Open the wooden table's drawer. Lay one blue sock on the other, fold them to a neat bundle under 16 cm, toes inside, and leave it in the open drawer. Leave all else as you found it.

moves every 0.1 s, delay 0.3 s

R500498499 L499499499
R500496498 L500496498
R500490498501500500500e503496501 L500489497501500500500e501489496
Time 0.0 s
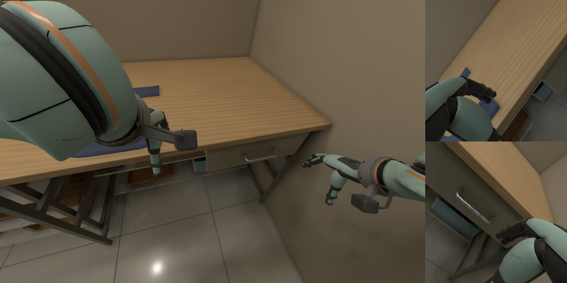C547 R568584295500600500492500600081t513490603i518589604m503590605e615501226 L476558297500600500508500400081t513510603i518411604m503411605e403512263 E495521

R500482497e506491502 L500482497e501479491
R501476496e509488504 L500477497e502474489
R501474497e510487504 L500475497e502473490
R501471498501500500500e509486502 L499472498501500500500e502472489
R501473499e507486502 L499474500e502474490
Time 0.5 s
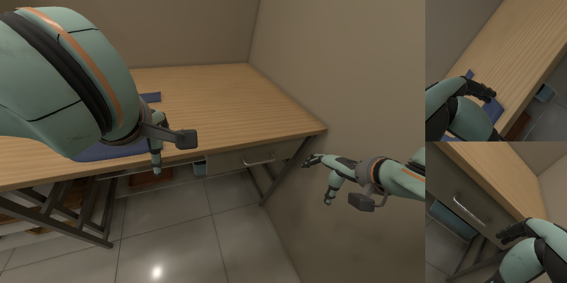C545 R568585298500600501492499600081t513490603i518589604m503590605e616505228 L476559299500600501508501400081t513510603i518411604m503411605e403513264 E495521

R500475499e503482502 L499476500e502475491
R500479499e497477503 L499480499e502478493
R500479499e493471502 L499480499e502480494
R500479498e490467502 L499479499e502480494
R500478498e487465502 L499479499e502479493
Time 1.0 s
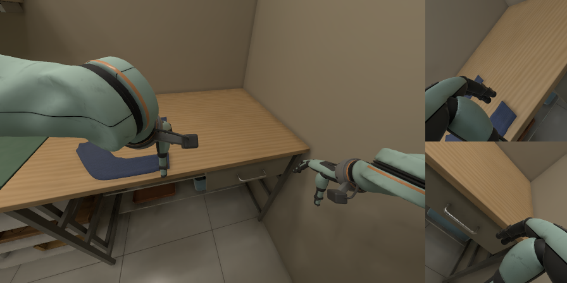C540 R567590310500600502491499600081t513490603i518589604m503590605e618514240 L474564310500600502509502400081t513510603i518411604m503411605e403515269 E495521

R500478499e487467502 L499479499e503479494
R500481499e488471504 L499481499e503481495
R500481499e488470504 L500481500e503481495
R500479499e487469503 L500479500e503480494
R499479499500500500500e487471503 L499480499499500500500e503480494
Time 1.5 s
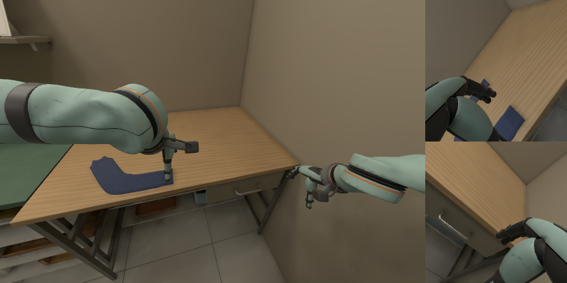C536 R566595319500600501491499600081t513490603i518589604m503590605e613513250 L473569320500600502509502400081t513510603i518411604m503411605e404519274 E495521

R499481499499500500500e488474503 L499482499e502482495
R500482499e489476503 L499482501e502484496
R500485500e490478505 L499486501e502486497
R499489500e491482507 L499491500500500499500e502488498
R499496499 Le500497500
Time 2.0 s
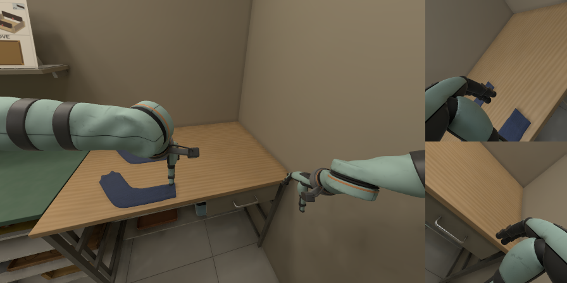C532 R565600328500600500491500600081t513490603i518589604m503590605e606512259 L473574329499600500509501400081t513510603i518411604m503411605e405522279 E495521

R500499499500500500500 L500499499
L500499500500500500500
hold
hold
hold
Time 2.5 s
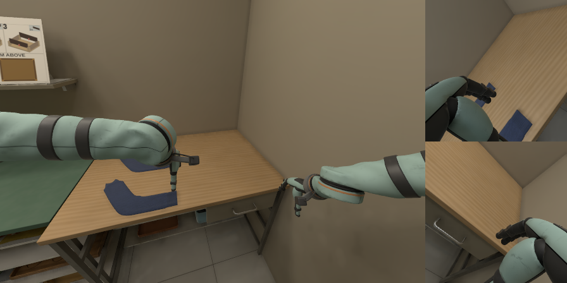C530 R565605333500600500491500600081t513490603i518589604m503590605e602512266 L472579334500600500509500400081t513510603i518411604m503411605e405525283 E495521

B504503501
B512508504
B521513507
B530519509
B538524512
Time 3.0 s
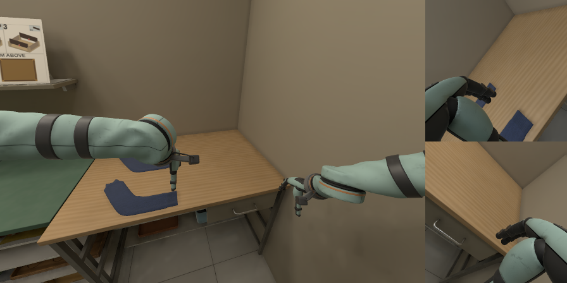C530 R564604333500600500491500600081t513490603i518589604m503590605e602512266 L472579334500600500509500400081t513510603i518411604m503411605e404525283 E495521

B544528514
B549532516
B552534517
B553536517
B554536517
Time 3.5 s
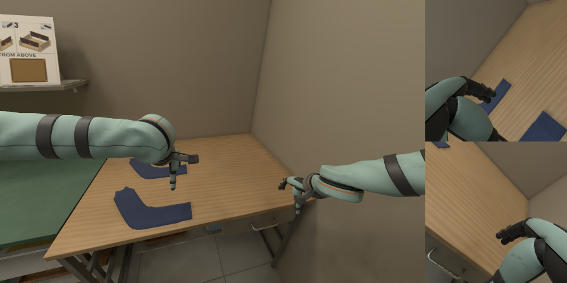C530 R564605333500600500491500600081t513490603i518589604m503590605e603512263 L472579334500600500509500400081t513510603i518411604m503411605e407525280 E495521

B553535517
B551533517
B547530515
B541526513
B534522511
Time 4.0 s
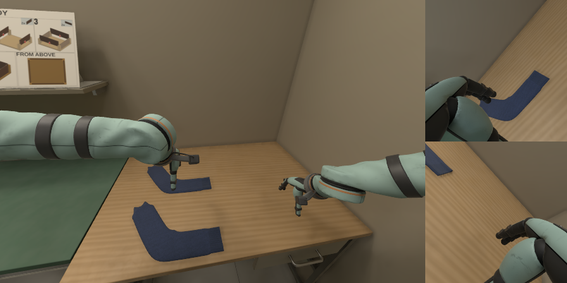C530 R565605332500600500491500600081t513490603i518589604m503590605e605512261 L472579334500600500509500400081t513510603i518411604m503411605e408525280 E495521

B526517508
B517511505
B508505503
hold
L503497497
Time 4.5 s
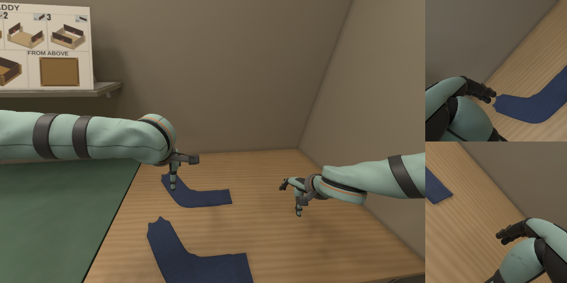C530 R565604332500600500491500600081t513490603i518589604m503590605e604512262 L473579333500600500509500400081t513510603i518411604m503411605e407525280 E495521

hold
hold
hold
hold
hold
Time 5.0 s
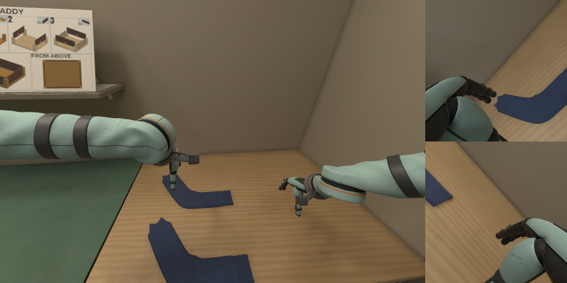C530 R564604333500600500491500600081t513490603i518589604m503590605e602512266 L472579334500600500509500400081t513510603i518411604m503411605e404525283 E495521

hold
hold
hold
E496512
E487538
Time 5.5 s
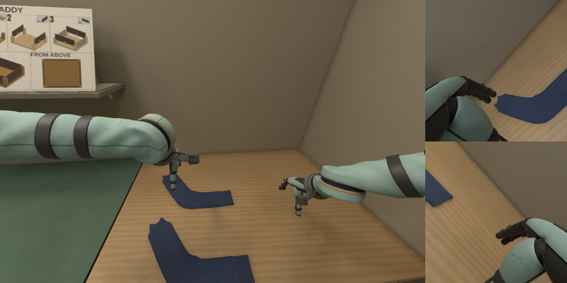C530 R565604332500600500491500600081t513490603i518589604m503590605e602512265 L472579334500600500509500400081t513510603i518411604m503411605e405525282 E495521

E476571
E467597
E464606
E467596
E477568
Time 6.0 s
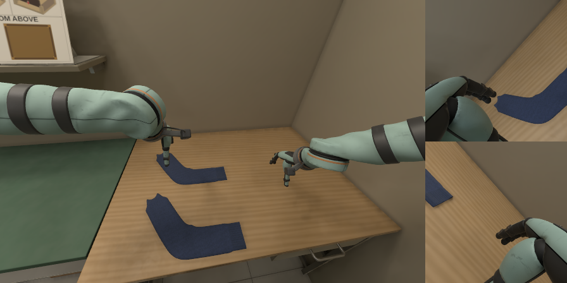C541 R558601338500600500485500599081t513490603i518589604m503590605e600508272 L465575333500600500515500401081t513510603i518411604m503411605e402521277 E491532

hold
hold
hold
hold
hold
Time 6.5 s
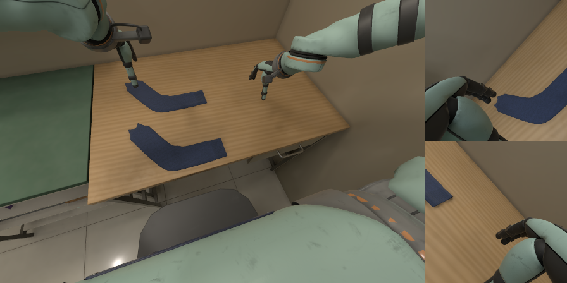C564 R542593349500600500471500596081t513490603i518589604m503590605e592501290 L451568332500600500529500404081t513510603i518411604m503411605e395514268 E483556

hold
R500499498
R504501494500497500500t500506501i500494501m500494500e510506499
R510504488499494501500t500511501i500489501m500488500e523513495
R518508480498490502500t500511501i500488501m500488500e533518488
R525512473497486502500t500512500i500489500m500488500e536518481
R529515469497483502500t500511500i500489500m500488500e530513477
